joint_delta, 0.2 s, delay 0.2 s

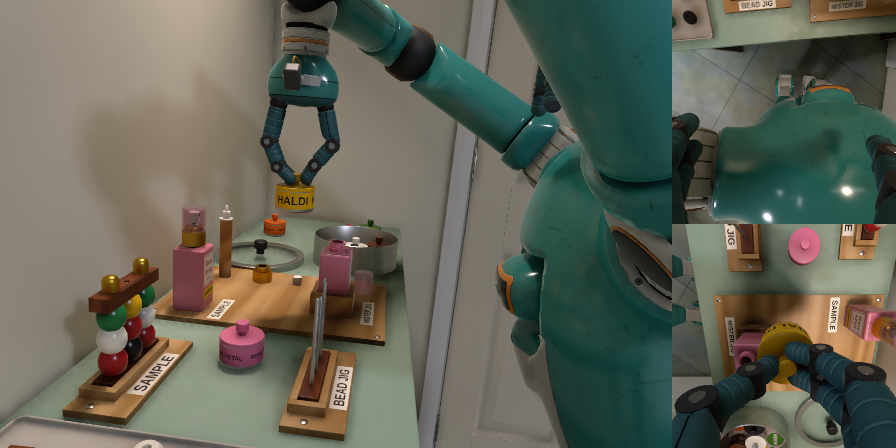R joints 144 42 -83 85 121 -95 65, 459 20 1073, 0 1 -100, 98 18 0, 4, tips 0 -11 145, 12 9 146, -12 10 147. L joints 158 62 -53 121 -26 103 23, 174 96 1183, -1 1 -100, 0 -100 -1, 126, tips 0 75 145, 12 -74 147, -12 -74 147. Torso joints 386. Base. Camera 263 627 1154, 22 -95 -22, -97 -24 8

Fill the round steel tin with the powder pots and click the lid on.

R485664499627504483425496t500507497i500496498m500493497 L503499500497501502501500 T499
